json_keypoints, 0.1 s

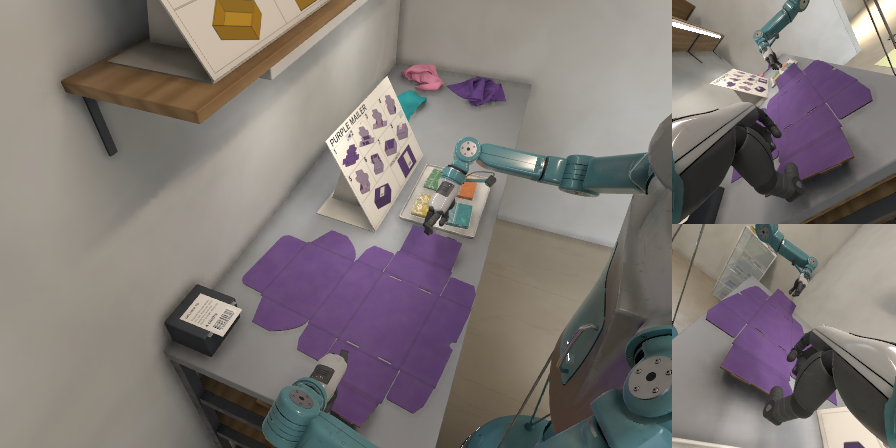R 492 -248 843, 3 20 -98, 17 96 21, 29, tips 16 17 107, 16 77 107, 6 44 75. L 501 261 844, 4 -20 -98, -18 96 -21, 29, tips 16 -16 107, 16 -77 107, 6 -44 74. Base. Camera 279 606 1667, 38 -62 -68, -86 -50 -2
{"right": {"points": [488.2, -272.4, 960.2, 488.1, -271.5, 837.7, 496.4, -224.2, 847.9], "thumb": [16.3, 16.6, 106.7], "index": [16.1, 77.5, 107.1], "middle": [6.2, 43.9, 74.7]}, "left": {"points": [496.1, 285.6, 961.1, 496.2, 284.8, 838.6, 505.0, 237.4, 848.9], "thumb": [15.9, -16.2, 106.8], "index": [16.1, -77.2, 107.4], "middle": [6.2, -43.8, 74.4]}, "base": [0.0, 0.0, 0.000]}

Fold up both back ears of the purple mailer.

{"right": {"points": [511.0, -259.3, 975.5, 510.0, -260.4, 853.0, 520.1, -213.2, 862.4], "thumb": [16.7, 16.2, 106.0], "index": [15.9, 77.2, 107.0], "middle": [6.2, 43.9, 74.5]}, "left": {"points": [516.1, 273.1, 976.5, 516.1, 274.7, 854.0, 526.5, 227.4, 863.3], "thumb": [16.2, -16.0, 106.5], "index": [16.0, -77.7, 107.1], "middle": [6.2, -43.9, 74.8]}, "base": [0.0, 0.2, 0.000]}
